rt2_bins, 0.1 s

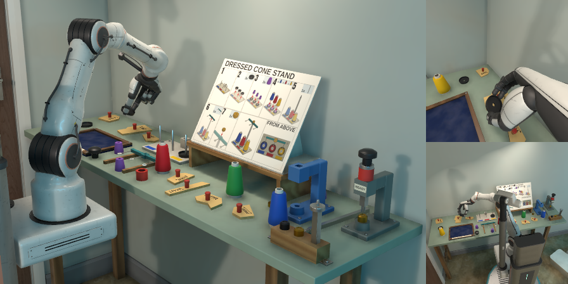R 587 464 922, -31 36 -88, 75 67 1, 49, tips 21 31 176, 34 102 178, 9 102 177, -14 60 80, -31 60 72. Base. Camera -618 -1506 1490, 61 74 -30, 77 -64 0

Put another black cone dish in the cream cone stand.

0 129 106 132 128 127 130 189 128 128 128 128 128 128 128 128 128 128 128 128 128 128 128 128 128 128
